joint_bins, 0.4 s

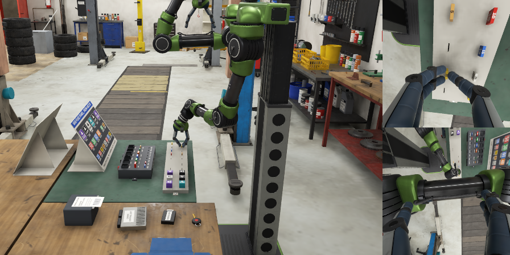R joints 0 78 130 0 111 0, 258 -224 1500, 0 0 -100, 100 0 0, 126, tips 0 -75 146, 12 74 147, -12 74 147. L joints -64 15 74 -34 -74 -111, 350 -210 823, -5 0 -100, 100 0 -5, 3, tips 0 11 146, 12 -9 147, -12 -8 147. Torso joints 701. Base. Camera 358 1816 1647, -3 -94 -33, -100 2 2

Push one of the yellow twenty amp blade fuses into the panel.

128 128 128 128 128 128 255 128 128 128 128 128 128 128 128 128 158 110 168 140 126 90 0 128 118 123 128 134 124 128 134 124 128 128 128 128
